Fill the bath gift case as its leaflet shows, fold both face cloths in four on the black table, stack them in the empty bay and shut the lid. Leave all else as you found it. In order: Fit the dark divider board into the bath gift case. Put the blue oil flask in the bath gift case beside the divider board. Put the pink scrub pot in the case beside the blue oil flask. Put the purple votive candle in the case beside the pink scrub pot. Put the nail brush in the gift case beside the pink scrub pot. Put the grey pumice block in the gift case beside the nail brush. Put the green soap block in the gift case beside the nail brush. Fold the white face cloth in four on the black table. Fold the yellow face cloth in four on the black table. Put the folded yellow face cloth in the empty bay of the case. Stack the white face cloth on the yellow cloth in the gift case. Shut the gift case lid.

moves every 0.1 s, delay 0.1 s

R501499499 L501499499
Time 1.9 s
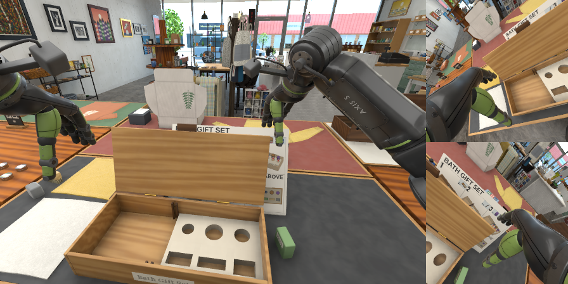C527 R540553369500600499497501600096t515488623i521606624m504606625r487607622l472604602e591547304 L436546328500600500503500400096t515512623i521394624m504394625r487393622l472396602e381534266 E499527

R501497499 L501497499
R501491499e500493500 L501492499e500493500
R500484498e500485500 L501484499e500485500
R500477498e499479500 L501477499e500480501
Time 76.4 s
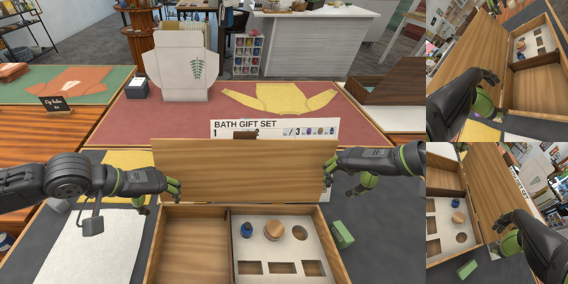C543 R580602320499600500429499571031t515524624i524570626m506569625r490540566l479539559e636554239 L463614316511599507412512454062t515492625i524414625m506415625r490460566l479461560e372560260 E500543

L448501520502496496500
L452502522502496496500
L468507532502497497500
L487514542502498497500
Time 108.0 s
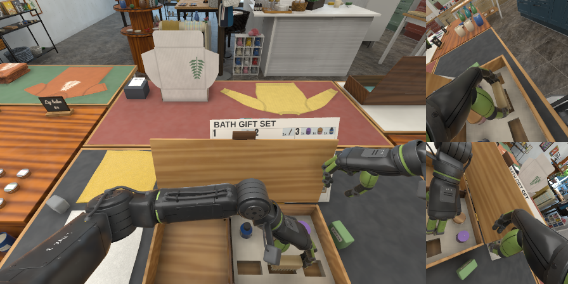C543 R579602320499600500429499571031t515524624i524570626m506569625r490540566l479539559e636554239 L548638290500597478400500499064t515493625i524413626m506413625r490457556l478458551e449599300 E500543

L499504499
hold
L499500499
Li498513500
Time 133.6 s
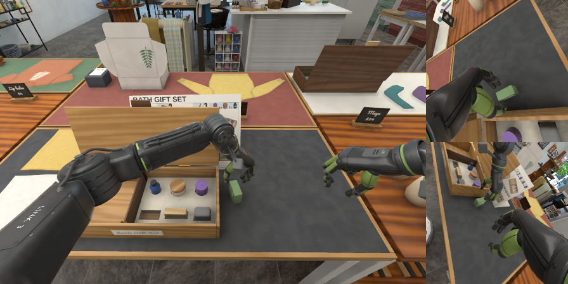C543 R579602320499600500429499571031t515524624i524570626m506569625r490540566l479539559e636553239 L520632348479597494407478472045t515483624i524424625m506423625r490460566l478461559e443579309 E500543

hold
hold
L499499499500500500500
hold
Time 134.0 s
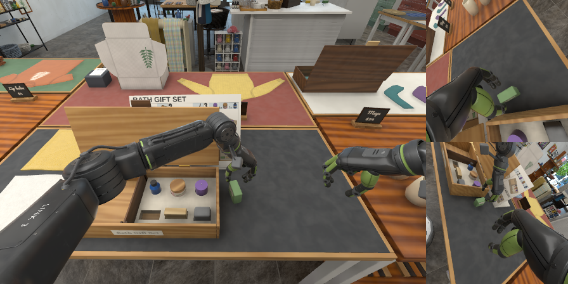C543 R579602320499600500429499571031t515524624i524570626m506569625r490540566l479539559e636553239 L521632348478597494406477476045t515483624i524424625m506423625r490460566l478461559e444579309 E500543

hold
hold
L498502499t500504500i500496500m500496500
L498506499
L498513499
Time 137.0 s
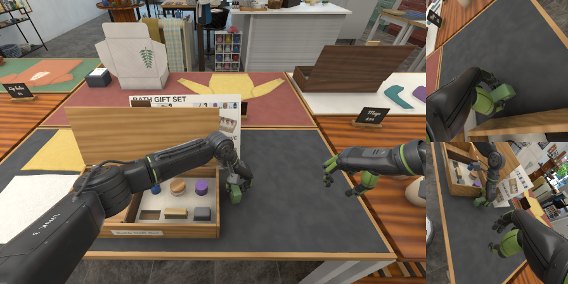C543 R579602320499600500429499571031t515524624i524570626m506569625r490540566l479539559e636554239 L521648348478597494405477477026t515473624i523433625m506433625r490460563l479460557e446586306 E500543

Lr500500497l500500498
Ll500500498
L500496499r500500497l500499498
L500492499
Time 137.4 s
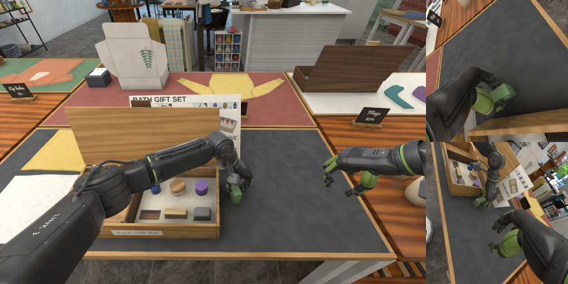C543 R579602320499600500429499571031t515524624i524570626m506569625r490540566l479539559e636554239 L521648348478597494405477477025t515473624i523433625m506433625r490460560l479460554e446586306 E500543

L500483499r500499498l500499498
L499473499
L498463497500498500500
L497456495500494500500r499499499l500499499e490479507
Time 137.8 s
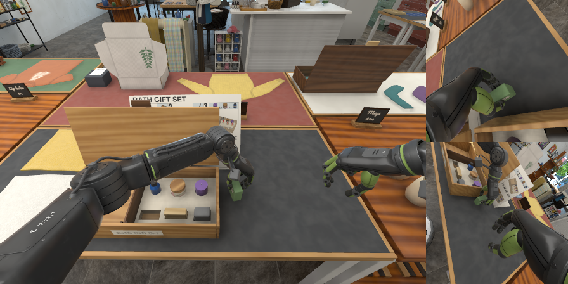C543 R579602320499600500429499571031t515524624i524570626m506569625r490540566l479539559e636553239 L521640348478597494406477476025t515473624i523433625m506433625r491459557l478459552e444582308 E500543

L496458492500490500500
L494466488500485499500
L491474486500482499500r500499499
L487479487500481500500
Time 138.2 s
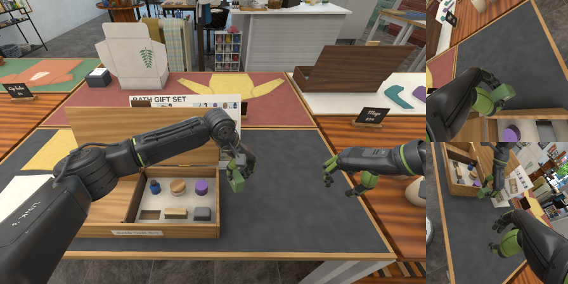C543 R579602320499600500429499571031t515524624i524570626m506569625r490540566l479539559e636553239 L519622344481598490413479456025t515473624i523433625m506433625r490458556l478458551e437576310 E500543

L480484488500482500500
L472489488500482500500
L464495489499481500500
L458499490499481500500
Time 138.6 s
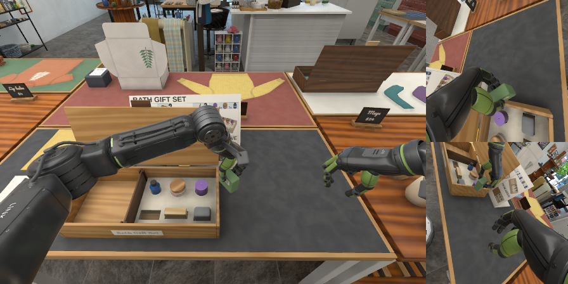C543 R579602320499600500429499571031t515524624i524570626m506569625r490540566l479539559e636553239 L510618339484598486426479436025t515473624i523433625m506433625r490457556l478458551e425575307 E500543

L454501490499482500500e462500486
L454501490499482500500e463499484
L454501490499482501500e464499482
L454501491500482501500t501477493
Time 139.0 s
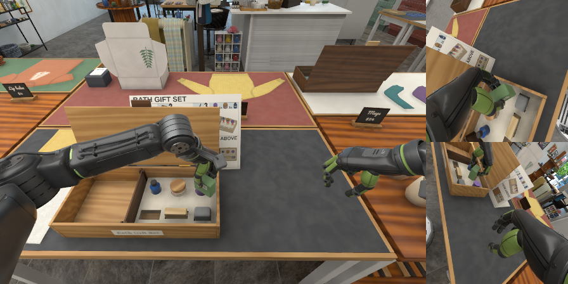C543 R579602320499600500429499571031t515524624i524570626m506569625r490540566l479539559e636554239 L491619335489598482447479418025t515473624i523433625m506433625r490457556l478458551e408575300 E500543

L454501490500482501500
L454501490499481500500
L454501490499481500500
L454502490499482501500
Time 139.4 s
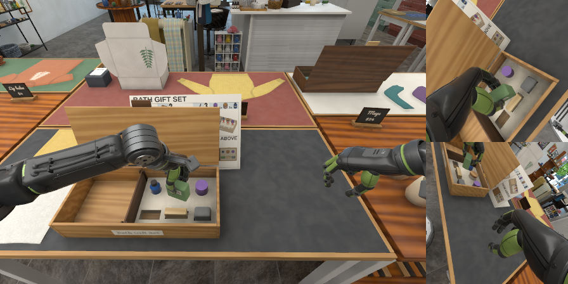C543 R579602320499600500429499571031t515524624i524570626m506569625r490540566l479539559e636553239 L471619331494598479472478407025t514473624i523433625m506433625r490457556l478458551e394575289 E500543

L456504491499483501500
L459509491500484500500
L469515493500487500500
L483522496e492503487
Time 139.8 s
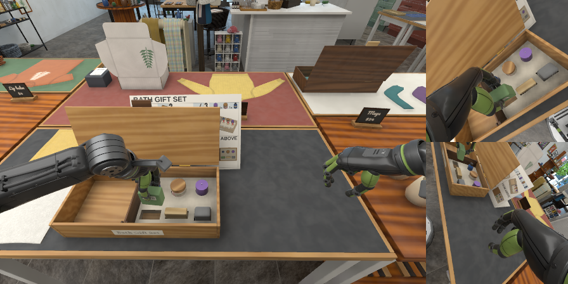C543 R580602320499600500429499571031t515524624i524570626m506569625r490540566l479539559e636554239 L453623327499598478496478403025t514473624i523433625m506433625r490457556l478458551e384574277 E500543

L495523499500498501500e498504496
L499516499
L500508499500500500500
hold
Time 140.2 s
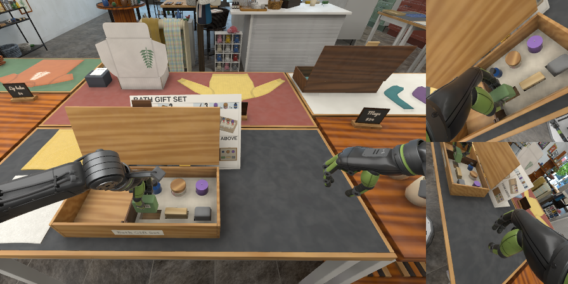C543 R580602320499600500429500571031t515524624i524570626m506569625r490540566l479539559e636554239 L451631327499597477500477403025t514473624i523433625m506433625r490457556l478458551e384576276 E500543

hold
hold
L500499499
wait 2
L500500499
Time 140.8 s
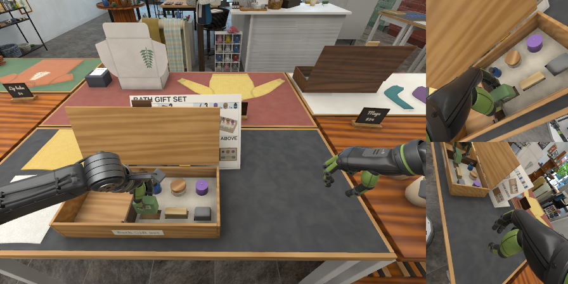C543 R580602320499600500429499571031t515524624i524570626m506569625r490540566l479539559e636554239 L451632327500597478500478403025t514473624i523433625m506433625r490457556l478458551e384576276 E500543

hold
L500499499
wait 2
L500500499501500500500
L500503499502500501500
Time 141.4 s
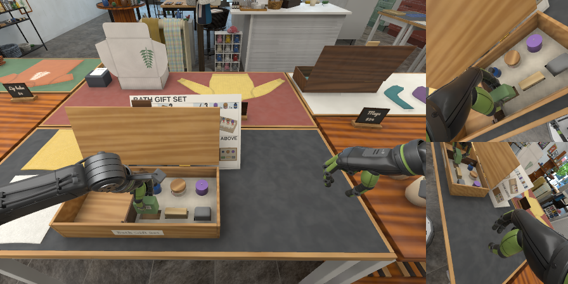C543 R580602320499600500429499571031t515524624i524570626m506569625r490540566l479539559e636554239 L451632327500598478500478402025t514473624i523433625m506433625r490457556l478458551e384576276 E500543

L499507498503499501500
L499509497504499501500
L499509498503500501500
L499509498502500501500
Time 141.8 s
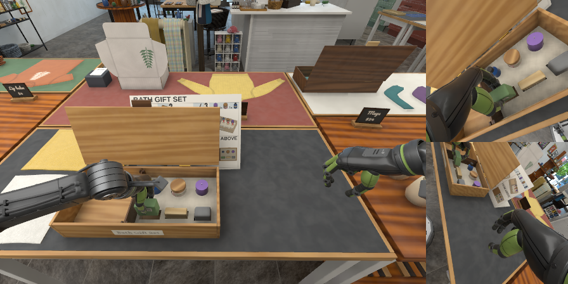C543 R580602320499600500429499571031t515524624i524570626m506569625r490540566l479539559e636554239 L451637327498598483501483402025t514473624i523433625m506433625r490457556l478458551e384578275 E500543

L499507499
L499504499
hold
L500499499
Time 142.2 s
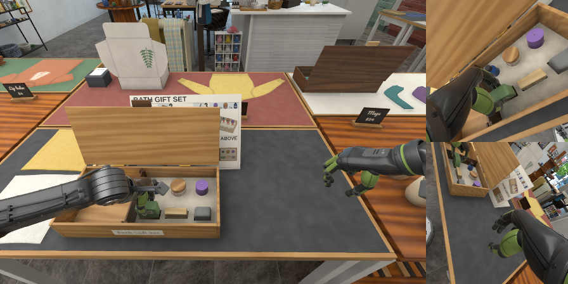C543 R580602320499600500429499571031t515524624i524570626m506569625r490540566l479539559e636554239 L451638327498599483501483401025t514473624i523433625m506433625r490457556l478458551e384580275 E500543

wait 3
L499500499
L499501499
L499502499
L499503499
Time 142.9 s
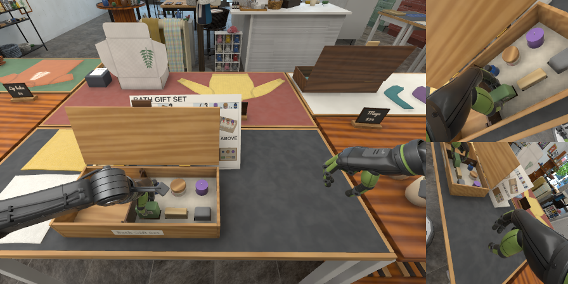C543 R580602320499600500429499571031t515524624i524570626m506569625r490540566l479539559e636554239 L451639327498599483501483401025t514473624i523433625m506433625r490457556l478458551e384580275 E500543

L499504499
L500504499
L500504499
L500504499
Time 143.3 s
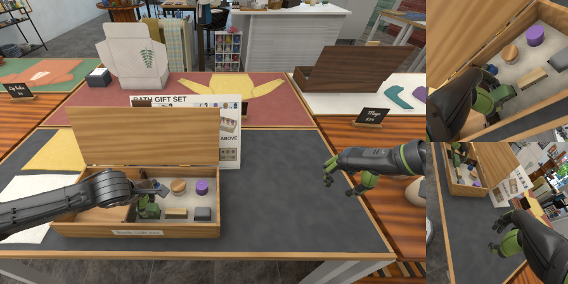C543 R580602320499600500429499571031t515524624i524570626m506569625r490540566l479539559e636554239 L451641327498599483501483401025t514473624i523433625m506433625r490457556l478458551e384581274 E500543

L499504499
L499504499
L499505499
L500505500
